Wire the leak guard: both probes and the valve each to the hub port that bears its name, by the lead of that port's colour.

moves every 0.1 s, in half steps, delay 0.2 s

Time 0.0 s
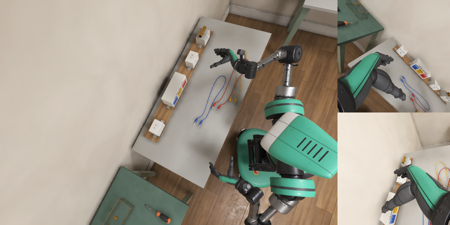C570 R520731397408536517527523594096t515488623i521606624m504606625r487607622l472604602e619750403 L519771264485536592593475526096t515512623i521394624m504394625r487393622l472396602e562817179

hold
R503492500 L503494500
R506478500e507480499 L503478500e509476495
R507462499500500503500e513458499 L504460499500500503500e520456492
R510446499e516440496 L507446499e526442492
R507442499e513436493 L506444500e517440495
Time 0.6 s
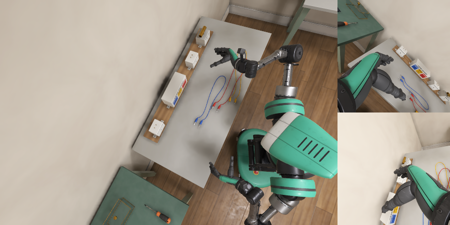C570 R520726397408536517526523594096t515488623i521606624m504606625r487607622l472604602e621746403 L519766264484536592593475526096t515512623i521394624m504394625r487393622l472396602e563812178

R500450500e510438493 L500450500e514446497
R496458501e509444494 L497456500e516452499
R496462501e510448496 L497462500e518456499
R500460500e509446494 L500460500e518456499
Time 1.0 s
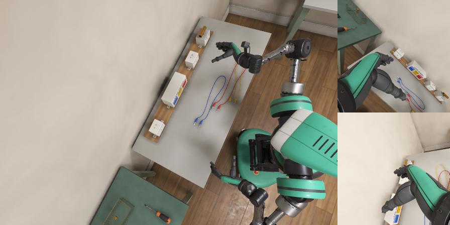C570 R522717397408535517526523594096t515488623i521606624m504606625r487607622l472604602e623736401 L520756264484536592594476525096t515512623i521394624m504394625r487393622l472396602e566803177

R500460500e507446496 L500460500e517456500
R497460500e506446497 L499460499e517454500
R496466501501500499500e504450499 L497468500500500497500e518460499
R494480500500500497500e503458500 L494480500e521468499
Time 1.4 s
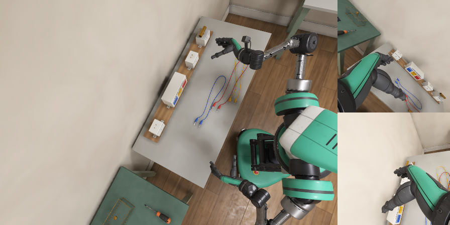C570 R521708397408535517526523594096t515488623i521606624m504606625r487607622l472604602e625724400 L520747264484536592594476525096t515512623i521394624m504394625r487393622l472396602e569794177

R494494500
hold
hold
hold
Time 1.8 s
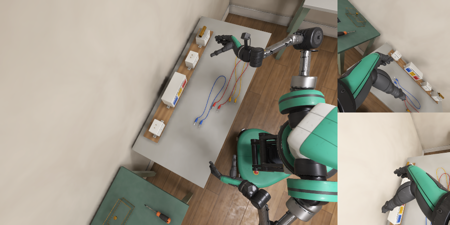C570 R520705397409537517527523594096t515488623i521606624m504606625r487607622l472604602e625716400 L519744264485536592593475525096t515512623i521394624m504394625r487393622l472396602e573788177

hold
E503503
E521519
E549544
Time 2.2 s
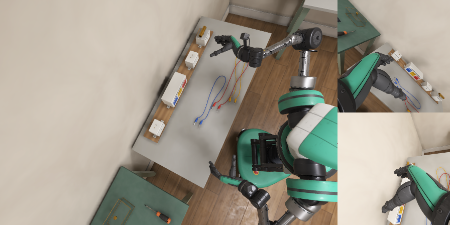C570 R520705397408537517527523594096t515488623i521606624m504606625r487607622l472604602e625716400 L519744264485536592593475525096t515512623i521394624m504394625r487393622l472396602e573787177

E576568
E587578
E574567
hold
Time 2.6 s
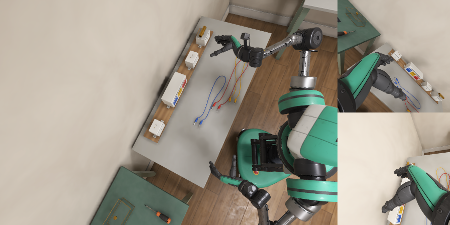C570 R520705397408536517527523594096t515488623i521606624m504606625r487607622l472604602e625716400 L519744264485536592593475525096t515512623i521394624m504394625r487393622l472396602e573787177

hold
hold
hold
hold
